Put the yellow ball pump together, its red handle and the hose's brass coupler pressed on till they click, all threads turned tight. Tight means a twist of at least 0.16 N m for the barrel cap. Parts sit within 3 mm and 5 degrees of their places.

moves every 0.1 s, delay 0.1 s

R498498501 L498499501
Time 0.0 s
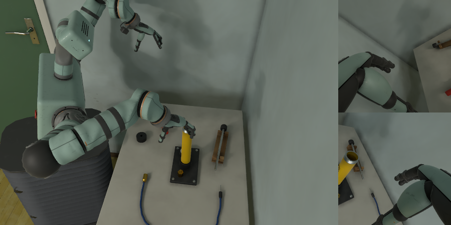C543 R505678410500600500596500527081t513490603i518589604m503590605e422645363 L479661516500600500404500473081t513510603i518411604m503410605e427630578

L498501500499501501500
L496509495496504504500
L492522488491509510500
L486534480484515516500e513524514
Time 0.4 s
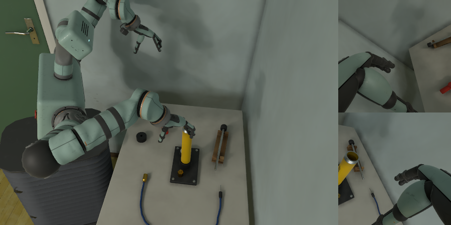C543 R505678410500600500596500527081t513490603i518589604m503590605e422644363 L479663515497600498403496476081t513510603i518411604m503410605e428631579

L478540473477520519500e513533521
L471537469470523520500e514542523
L466528467463523519500e510548526
L466516469459520516500e507554527
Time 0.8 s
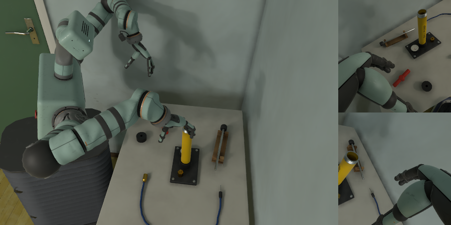C543 R505678410500600500596500527081t513490603i518589604m503590605e422645363 L467681501463588469407466514081t513510603i518411604m503410605e433644586

L498500502499501500500
hold
hold
L498500500
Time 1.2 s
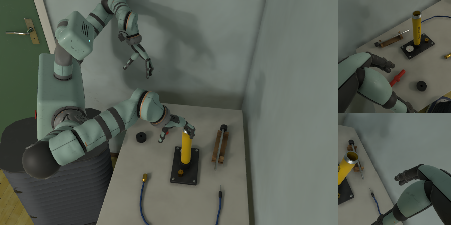C543 R505678410500600500596500527081t513490603i518589604m503590605e422645363 L467680501463588469407466514081t513510603i518411604m503410605e433646588

hold
B499498500
B495489500
B489475500
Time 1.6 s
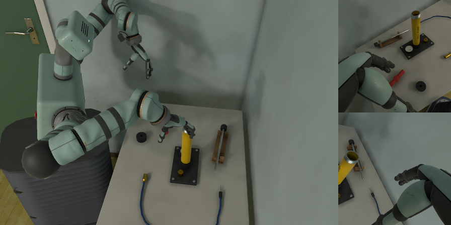C543 R505678410499600500596501527081t513490603i518589604m503590605e422645362 L467681501463588469407466515081t513510603i518411604m503410605e434646587

B485466500
B486467500
B490478500
L501500506
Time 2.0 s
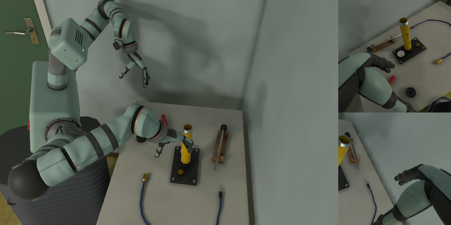C543 R503678395500600501596500527081t513490603i518589604m503590605e419645349 L465680486463588469407466514081t513510603i518411604m503410605e432646573

hold
hold
hold
L497497492501500500500
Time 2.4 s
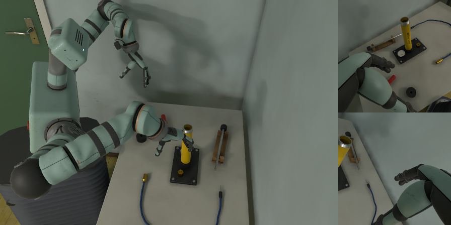C543 R503678396499600499596501527081t513490603i518589604m503590605e420645347 L465681488463587468407466515081t513510603i518411604m503410605e431647572

hold
hold
hold
hold
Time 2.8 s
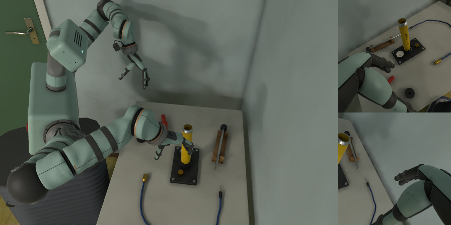C543 R502678393500600500596500527081t513490603i518589604m503590605e419645347 L465681485463588469407466514081t513510603i518411604m503410605e431646571

L499499501
L499498499
L505495497496498498500
L518489495489496495500e498503504
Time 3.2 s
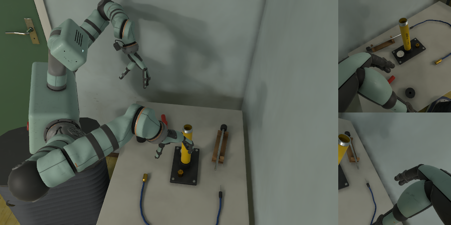C543 R503678394500600500596500527081t513490603i518589604m503590605e419645347 L465680485464587468407466514081t513510603i518411604m503410605e431646571

L534482496481494491500e496505507
L546475499476492486500e494507510
L552468505474491482500e494508510
L552464511475492479500e494510511
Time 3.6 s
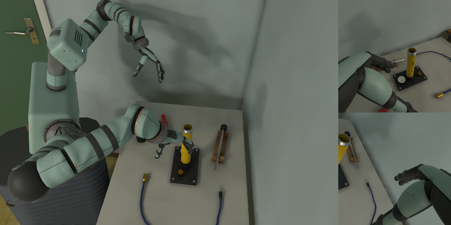C543 R503678394499600500596500527081t513490603i518589604m503590605e419645347 L483672483481578440402485512081t513510603i518411604m503410605e430648574

L544465516479493479500e494509510
L532471517485494482500e494506508
L519481512491496488500e497503504
L507492506496498494500
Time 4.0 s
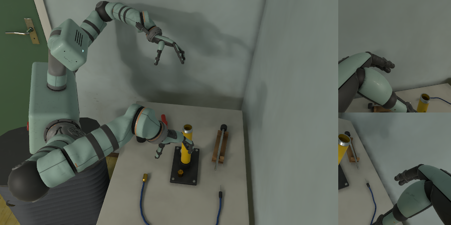C543 R503678394500600500596500527081t513490603i518589604m503590605e419645347 L502658488507561421401515503081t513510603i518411604m503410605e427651578

L500497502
hold
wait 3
L498498500
L497497500
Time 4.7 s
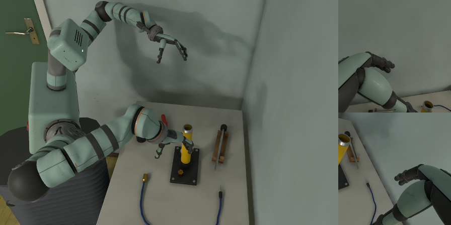C543 R503678394500600500596500527081t513490603i518589604m503590605e419645347 L503657489509559420402518502081t513510603i518411604m503410605e427651578

hold
hold
hold
Le504507501
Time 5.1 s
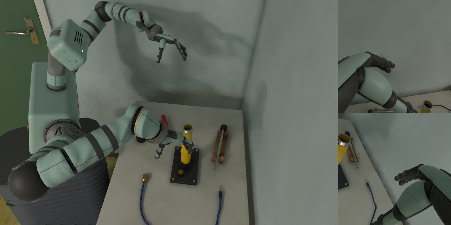C543 R503678394500600500596500527081t513490603i518589604m503590605e419645347 L502656489509559420402518502081t513510603i518411604m503410605e426651578

Le511521503
Le519533503
L499499501e521540500
Le522540496
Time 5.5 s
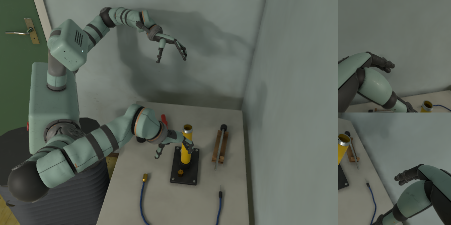C543 R503678394500600500596500527081t513490603i518589604m503590605e419645347 L502657489509559420402518502081t513510603i518411604m503410605e431659579

Le522541492
Le524544487
Le524543481
Le525543475
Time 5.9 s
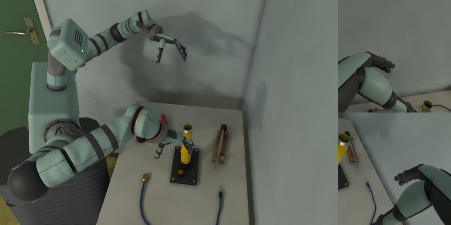C543 R503678394500600500596500527081t513490603i518589604m503590605e419644347 L502657489509559420402518502081t513510603i518411604m503410605e440676576

Le524541469
Le523538463
Le521534458
Le516527460
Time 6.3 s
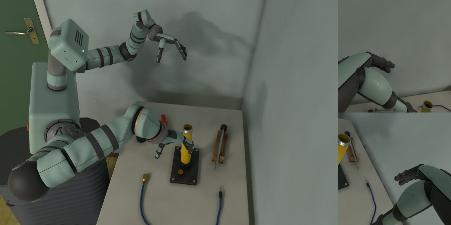C543 R503678394500600500596500527081t513490603i518589604m503590605e419645347 L502657489509559420402518502081t513510603i518411604m503410605e450694563

hold
Le503504492
L498498501
hold
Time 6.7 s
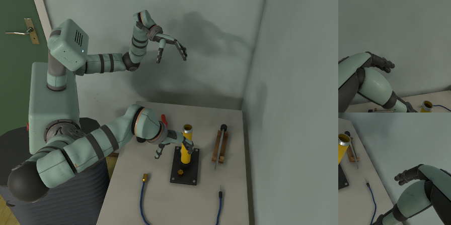C543 R503678394500600500596500527081t513490603i518589604m503590605e419645347 L502657489509559420402518502081t513510603i518411604m503410605e454701552

hold
R498495500e501495500 L497494500e496493507
R497488500500500499500e499487501 L496487499e489479518
R496481500e499479500 L495480500500500499500e483468522
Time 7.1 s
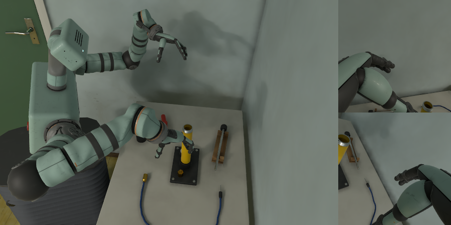C543 R503677394500600500596500527081t513490603i518589604m503590605e419644347 L502655489509559420402518502081t513510603i518411604m503410605e454700554

R496476500e501475499 L495476501e481462519
R497472500e503475498 L496472501e482459515
R498474500e504477498 L499474501e485463510
R499479501e505480497 L500479501e487470505
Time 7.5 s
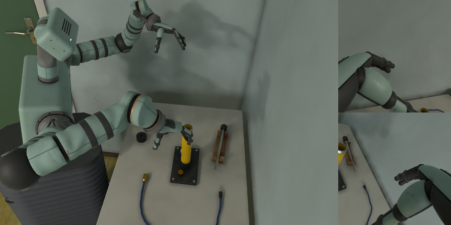C543 R501666394500600500596500527081t513490603i518589604m503590605e417633347 L501644488510559420402519502081t513510603i518411604m503410605e447682562

R500480501e505481496 L500481501e488474503
R500478501e505481496 L499479501e489472503
R499479500e505483496 L499479501e489472502
R498481501e505484496 L499481501e490474501
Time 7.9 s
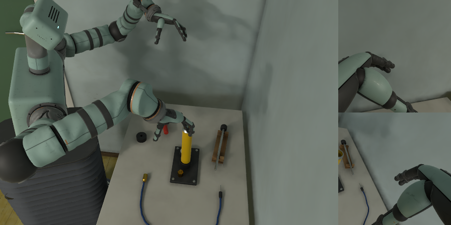C543 R502657394500600500596500527081t513490603i518589604m503590605e418624346 L501635488510559420402518502081t513510603i518411604m503410605e441668564

R499481501e506485496 L499481501e491475501
R500480500e506486496 L500481502e491474501
R500481501e506485497 L501482501e491474501
R499483501500500500500e505484497 L500484501e491475501
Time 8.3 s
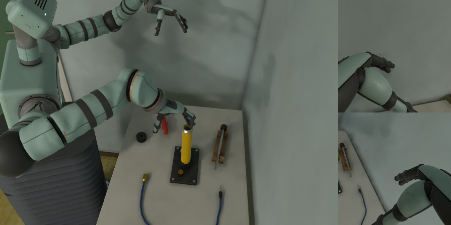C543 R502649394500600500596500527081t513490603i518589604m503590605e420617344 L502627489510559420402518502081t513510603i518411604m503410605e437656565

R499488501e504485498 L500488501e491479502
R499495501500500500500e502491500 L500495502500500501500e494488503
Le498496502
hold
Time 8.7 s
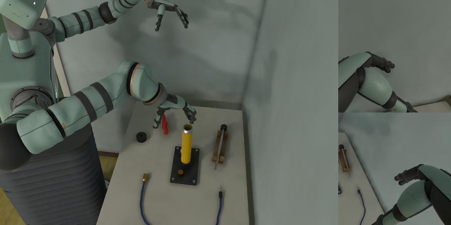C543 R502645394500600500596500527081t513490603i518589604m503590605e421610343 L502623489509559420402518502081t513510603i518411604m503410605e433647566

hold
R498497500
hold
Le507515490
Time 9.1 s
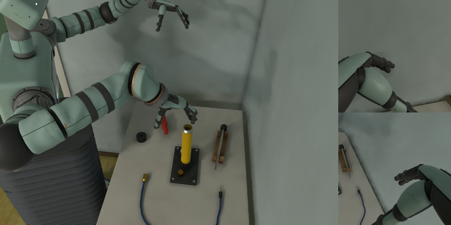C543 R503645394500600500596500527081t513490603i518589604m503590605e421611344 L503624489509559420402517502081t513510603i518411604m503410605e433647567

L498498500e514529479
L499499500e516532472
Le515530468
Le514527463
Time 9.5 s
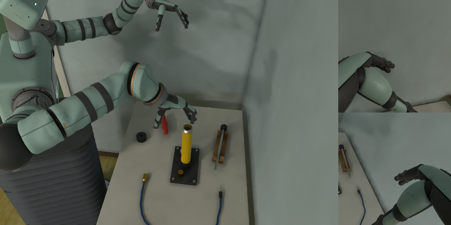C543 R503645394500600500596500527081t513490603i518589604m503590605e421611344 L502624489509559420402517502081t513510603i518411604m503410605e438657559

Le513524459
Le512520457
Le508512468
hold
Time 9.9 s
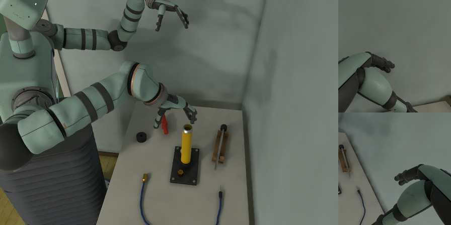C543 R503645394500600500596500527081t513490603i518589604m503590605e421610344 L502624489509559419402517502081t513510603i518411604m503410605e443667542

R498498501
L498498502
hold
B501501500
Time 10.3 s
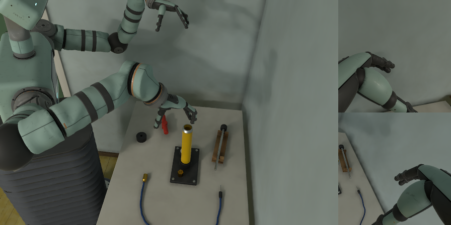C543 R503645394500600500596500527081t513490603i518589604m503590605e421610344 L502624489509559420402517502081t513510603i518411604m503410605e444668538

B507508504
B516519510
L501500507499500500500 B525530515
B530537519
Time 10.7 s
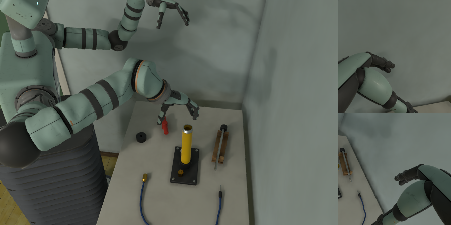C543 R506645401500600501596500529081t513490603i518589604m503590605e425610349 L504623495511560420402518500081t513510603i518411604m503410605e445668544

B530537519
B526532516
B518522511
B508509505
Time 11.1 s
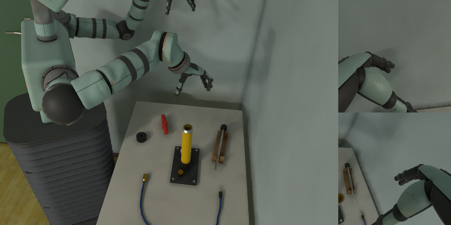C543 R519645431499600499594501534081t513490603i518589604m503590605e439610370 L511624526515558420402517494081t513510603i518411604m503410605e448668566

hold
hold
hold
hold
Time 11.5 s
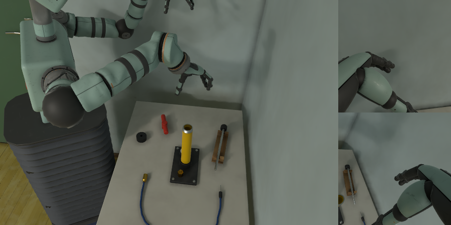C543 R517645429500600501594500534081t513490603i518589604m503590605e441611373 L509623522515559421402518494081t513510603i518411604m503410605e449668570

hold
hold
hold
hold
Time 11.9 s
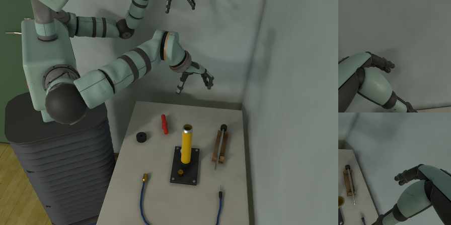C543 R519645431499600500594501534081t513490603i518589604m503590605e441610374 L511624526515558420402517494081t513510603i518411604m503410605e449668570

hold
hold
R501501499501501501500
R505505493502505502500e507511495
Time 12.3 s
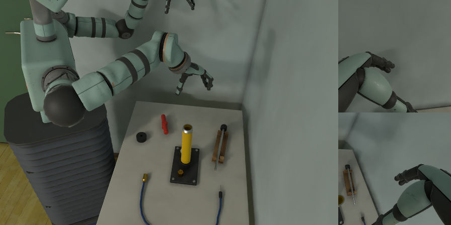C543 R518645430500600500594500534081t513490603i518589604m503590605e441610374 L510623524515559421402518494081t513510603i518411604m503410605e449668570

R511513484505510504500e512522491
R518523478507513507500e519532490
R523536480507516510500e528541493
R526549488505518513500e537548499
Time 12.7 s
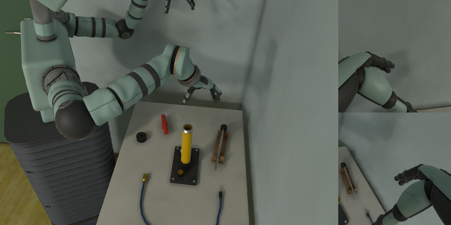C543 R525654423491599510598507519081t513490603i518589604m503590605e446619370 L510623524515559420402518494081t513510603i518411604m503410605e449668570

R528560502502517515500e545550509
R528565520498515515500e552550522
R525565537492513514500e555544536
R521558550485510510500e556534551
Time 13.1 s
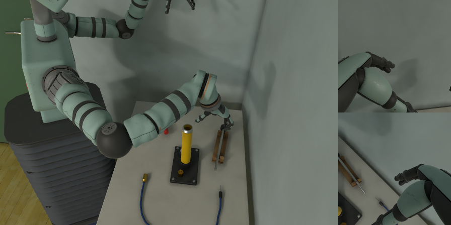C543 R536677424474595517596527498081t513490603i518589604m503590605e464640374 L511624524515559421402518494081t513510603i518411604m503410605e449668570

R517546558480507504500e552523561
R514531560476504498500e544512567
R512515557475502492500e536503570
R510501552477500487500e525496564
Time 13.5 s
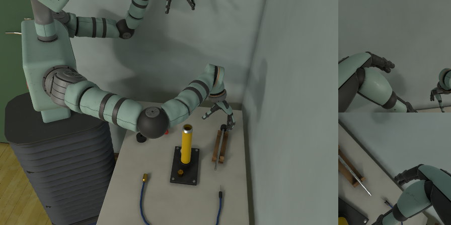C543 R545700450467594489592530476081t513490603i518589604m503590605e487650399 L511624525515559421402517494081t513510603i518411604m503410605e449668570

R508493543480499485500e516493555
R506489533485499486500e510493545
R504489522490499489500e505495531
R501493511495499494500
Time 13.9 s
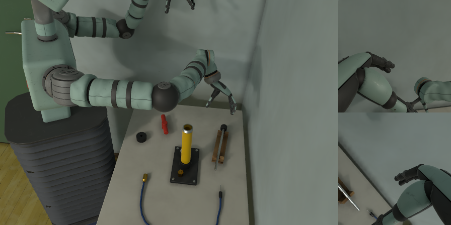C543 R550698465484592465596506472081t513490603i518589604m503590605e495647423 L511623525515559420402518494081t513510603i518411604m503410605e449668570

hold
hold
hold
hold
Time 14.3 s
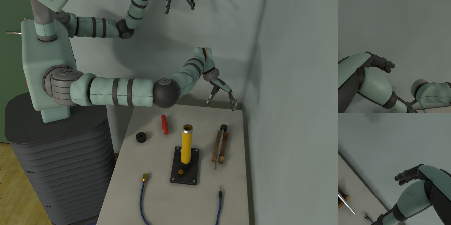C543 R551697468489591461596500473081t513490603i518589604m503590605e495647426 L511624525515559420402518494081t513510603i518411604m503410605e449668570

hold
hold
R498497500
R497496500
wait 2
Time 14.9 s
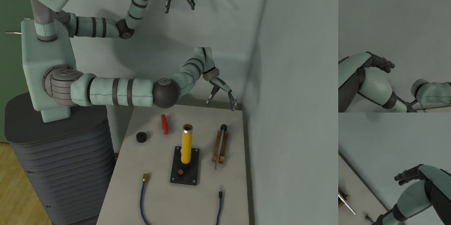C543 R550696468489591461596500473081t513490603i518589604m503590605e495646426 L511624525515559420402518494081t513510603i518411604m503410605e449668570

R499499501
Rm500498500
Ri498500500m500483498
Ri496500500m500460486
